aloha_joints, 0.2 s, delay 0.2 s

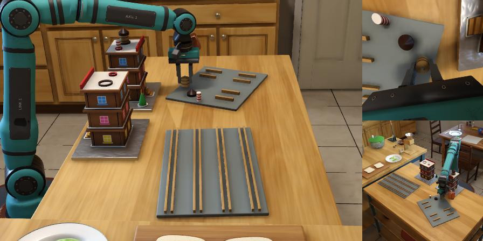R joints -37 4 100 0 75 -67, 570 382 909, 0 0 -100, -97 -23 0, 31. Base. Camera 1120 -1228 1597, -30 84 -45, 95 31 -5
[-0.643, 0.076, 1.748, 0.001, 1.311, -1.163, 0.28, 0.000, 0.000, 0.000]

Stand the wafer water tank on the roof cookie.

[-0.536, -0.050, 1.736, 0.001, 1.452, -1.271, 0.27, 0.000, 0.000, 0.000]
